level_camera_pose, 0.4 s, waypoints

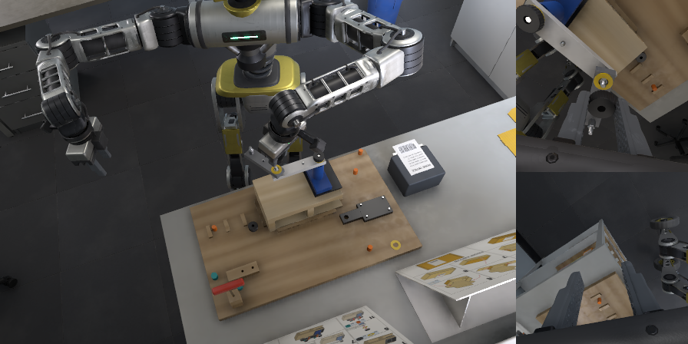R -484 806 564, 0 100 0, 3 0 100, 44. L -34 812 556, -15 98 12, -67 -1 -74, 29. Base. Camera 1109, -9 84 53, 99 10 0
R379702391500600500503500600044 L492703389485598512433499426029 B500500500

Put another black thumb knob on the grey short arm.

L490710390486598513433500426025
